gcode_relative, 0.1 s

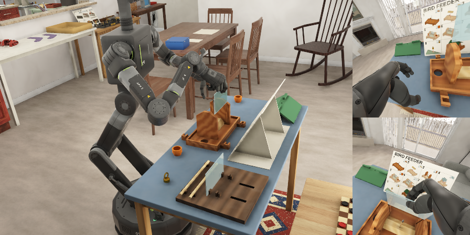R 462 -55 250, 13 38 -91, 97 -26 3, 0, tips 16 41 125, 24 54 125, 7 54 125, -10 43 56, -22 42 51. L 371 189 113, 18 -33 -93, -96 -25 -10, 60, tips 15 -9 124, 24 -84 125, 7 -84 125, -9 -40 66, -21 -40 59. Base. Camera 655 -1562 860, -25 86 -44, 97 24 -8

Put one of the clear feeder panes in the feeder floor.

T1 G91 G1 X-0.6 Y0.5 Z-2.3
T2 G91 G1 X0.0 Y0.0 Z0.0 A0.0 B0.0 C0.0 S60.5
